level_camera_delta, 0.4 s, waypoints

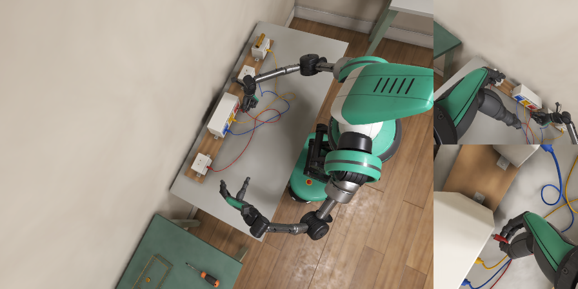R -103 1344 621, -38 67 -63, 40 74 54, 7, tips 15 37 123, 23 60 125, 6 59 124, -10 43 56, -22 42 51. L -133 1042 156, 4 36 93, 97 -25 6, 96, tips 15 12 123, 21 -106 124, 4 -106 125, -13 -107 122, -28 -104 102. Base. Camera 1402, -19 94 29, 98 20 0

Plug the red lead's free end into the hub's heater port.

R491499505500500500493t502512496i499492498m500495498r500500500l500500500 L500500500 B500500500
